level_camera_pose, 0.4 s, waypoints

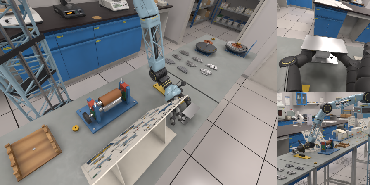R 327 582 442, 60 37 -71, -72 -13 -68, 42, tips 0 -34 175, 30 115 165, 0 31 177, -30 112 168. Camera 626, 7 71 70, 100 -9 0
R582645361560537429428487432042t500500500i500500500m500500500r500500500

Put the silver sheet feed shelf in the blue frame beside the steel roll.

R580633364560537429428486432027t500516496i500488507m500475492r500497502
